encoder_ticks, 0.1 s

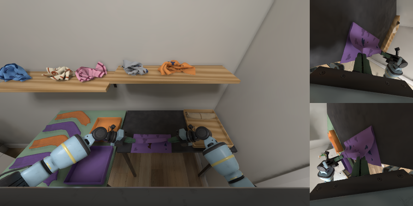R joints 23 19 -20 89 69 -71 24, 439 -98 61, 14 78 -61, -13 -60 -79, 2. L joints 38 42 -52 89 94 -48 24, 437 139 59, 15 -77 -63, 11 -62 78, 2. Torso joints 508. Base. Head 0 42. Camera 110 0 680, 74 0 -67, 0 -100 0
2315,2264,1815,3063,2834,1241,2326,2,2476,2523,1459,3066,3119,1506,2323,2,508,0,0,2048,2049,2526

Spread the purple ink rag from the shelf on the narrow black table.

2289,2267,1814,3072,2831,1254,2316,3,2451,2530,1458,3079,3114,1523,2316,3,508,0,0,2048,2049,2526
